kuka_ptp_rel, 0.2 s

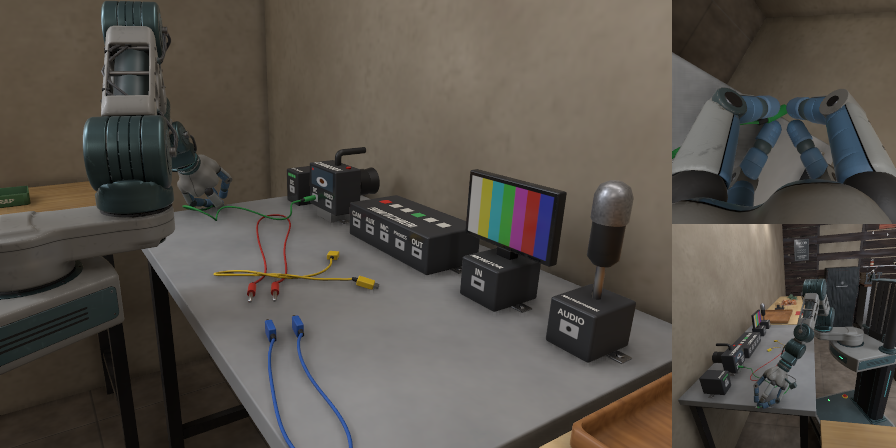R joints 24 -73 39 109 20 -10 69, 651 266 24, 68 26 -69, 71 -49 51, 18, tips 0 -19 158, 17 0 157, 0 18 158, -17 0 157. Torso joints 532. Base. Camera -237 -788 391, 76 57 -31, 60 -80 0

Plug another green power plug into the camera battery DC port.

PTP_REL {A1 0.08, A2 -0.08, A3 0.01, A4 0.15, A5 0.01, A6 -0.16, A7 0.06}
GRIP(7.0)
SET_thumb({thumb_x 0.0, thumb_y 10.1, thumb_z -3.0})
SET_index({index_x -4.3, index_y 0.0, index_z -4.6})
SET_middle({middle_x 0.0, middle_y -4.1, middle_z -4.6})
SET_ring({ring_x 13.2, ring_y 0.0, ring_z -4.0})
